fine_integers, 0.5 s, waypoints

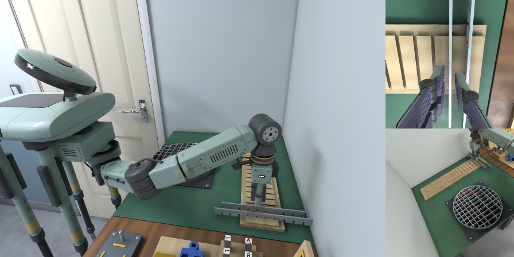R 830 -91 944, -1 0 -100, 1 -100 0, 15. Base. Camera 786 -651 1444, -24 88 -41, 97 23 -7
82992,-9115,94442,-31372,-169,158,1501,0,0,0

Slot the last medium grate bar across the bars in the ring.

84239,-9113,92473,-31414,-165,13,1501,-1,0,0
